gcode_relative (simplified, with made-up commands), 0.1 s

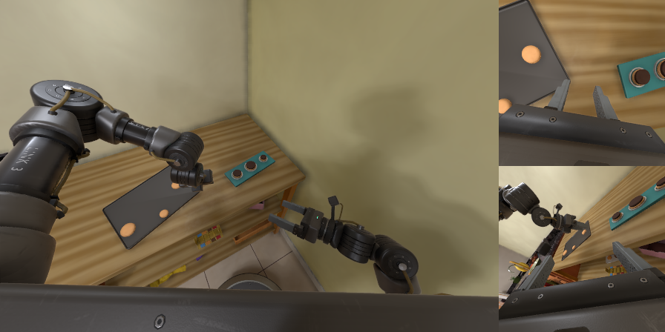R 353 -90 156, 48 86 -17, 66 -48 -57, 110. L 505 205 80, 44 9 -89, 20 -98 0, 45. Base. Camera 127 2 648, 64 1 -77, 2 -100 0

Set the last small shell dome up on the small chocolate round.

T2 G91 G1 X-13.3 Y19.1 Z0.1 A0.1 B-0.3 C2.3 S44.8
